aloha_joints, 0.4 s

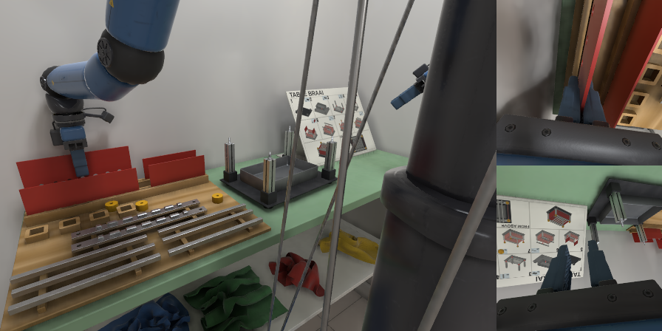R joints 47 2 109 48 -108 -78, 433 -360 252, 47 53 -70, -75 66 0, 26. L joints 41 26 61 0 -86 70, 463 547 96, 0 0 -100, -93 -36 0, 7. Torso joints 845. Base. Camera -283 260 362, 91 -20 -35, -22 -98 0
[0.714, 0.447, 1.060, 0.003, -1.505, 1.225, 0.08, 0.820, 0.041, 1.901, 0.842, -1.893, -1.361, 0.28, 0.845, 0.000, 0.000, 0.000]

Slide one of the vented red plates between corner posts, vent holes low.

[0.659, 0.385, 1.332, 0.002, -1.714, 1.280, 0.00, 0.821, 0.042, 1.899, 0.843, -1.893, -1.363, 0.28, 0.845, 0.000, 0.000, 0.000]
